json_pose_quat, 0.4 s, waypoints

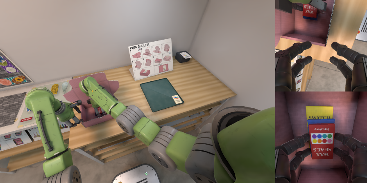R 572 92 858, 0 0 -100, -100 -4 0, 49, tips 18 -30 146, 18 35 146, -18 35 146, -18 -30 146. L 491 211 962, 17 -11 -98, -97 -18 -15, 40, tips 18 28 146, 18 -28 147, -18 -28 146, -18 28 147. Base. Head -19 50. Camera 106 -24 1537, 61 -21 -77, -32 -95 0
{"right": {"position": [0.572, 0.092, 0.858], "rotation": [0.000, -0.723, 0.691, -0.001], "gripper": 0.049, "thumb": [0.018, -0.030, 0.146], "index": [0.018, 0.035, 0.146], "middle": [-0.018, 0.035, 0.146], "ring": [-0.018, -0.030, 0.146]}, "left": {"position": [0.491, 0.211, 0.962], "rotation": [0.015, -0.761, 0.641, -0.102], "gripper": 0.040, "thumb": [0.018, 0.028, 0.146], "index": [0.018, -0.028, 0.147], "middle": [-0.018, -0.028, 0.146], "ring": [-0.018, 0.028, 0.147]}, "base": [0.000, 0.000, 0.000], "head": [-0.329, 0.869]}

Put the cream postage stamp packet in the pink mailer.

{"right": {"position": [0.569, 0.084, 0.899], "rotation": [0.001, -0.723, 0.691, -0.001], "gripper": 0.078, "thumb": [0.018, -0.046, 0.147], "index": [0.018, 0.049, 0.146], "middle": [-0.018, 0.049, 0.146], "ring": [-0.018, -0.047, 0.146]}, "left": {"gripper": 0.041, "thumb": [0.018, 0.029, 0.147]}, "head": [-0.328, 0.869]}
